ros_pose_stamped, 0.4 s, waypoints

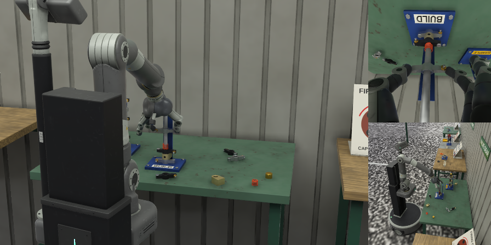R 559 91 162, 55 9 -83, -17 99 0, 73, tips 0 -52 176, 30 95 177, 0 45 177, -30 95 176. Base. Camera -1255 -839 757, 87 41 -27, 42 -91 1
pose: {position: {x: 0.5587, y: 0.0912, z: 0.1617}, orientation: {x: -0.080, y: 0.954, z: 0.023, w: 0.290}}
gripper: {position: 0.0733}
thumb: {thumb_x: 0.0000, thumb_y: -0.0516, thumb_z: 0.1756}
index: {index_x: 0.0303, index_y: 0.0947, index_z: 0.1765}
middle: {middle_x: 0.0000, middle_y: 0.0450, middle_z: 0.1775}
ring: {ring_x: -0.0303, ring_y: 0.0950, ring_z: 0.1764}
base: {forward: 0.0000, left: 0.0000, turn_left: 0.000}

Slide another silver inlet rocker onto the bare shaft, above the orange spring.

pose: {position: {x: 0.5587, y: 0.0912, z: 0.1217}, orientation: {x: -0.081, y: 0.953, z: 0.024, w: 0.292}}
gripper: {position: 0.0592}
thumb: {thumb_x: 0.0000, thumb_y: -0.0432, thumb_z: 0.1749}
index: {index_x: 0.0303, index_y: 0.0946, index_z: 0.1766}
middle: {middle_x: 0.0000, middle_y: 0.0329, middle_z: 0.1758}
ring: {ring_x: -0.0303, ring_y: 0.0946, ring_z: 0.1766}
base: {forward: 0.0000, left: 0.0000, turn_left: 0.001}
